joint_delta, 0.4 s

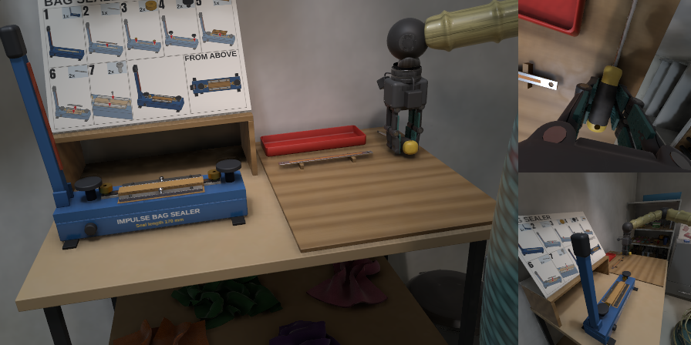R joints 146 81 27 114 -87 -80 65, 591 -546 34, 1 -1 -100, -60 -80 0, 31. Torso joints 534. Base. Camera 80 422 435, 66 -64 -40, -72 -69 -7

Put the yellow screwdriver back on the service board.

R495495498497508502498524 B500500500
